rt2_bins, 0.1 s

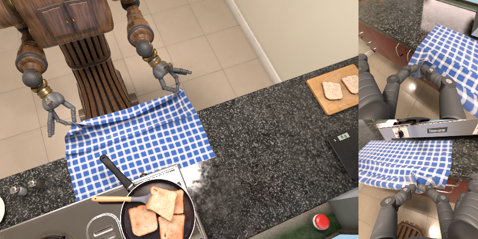R 415 -150 95, 76 33 -57, 32 -94 -12, 1, tips 0 -13 145, 23 100 131, 0 6 147, -23 96 135. L 415 349 94, 72 39 -57, 48 -88 0, 2, tips 0 14 145, 23 -101 130, 0 -6 147, -23 -101 131. Camera 977 58 1257, -32 20 -93, 37 93 7

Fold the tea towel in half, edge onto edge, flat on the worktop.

0 123 128 122 129 126 129 255 128 128 128 128 128 128 128 128 128 128 128 128 122 129 122 129 127 132 255 128 128 128 128 128 128 128 128 128 128 128 128
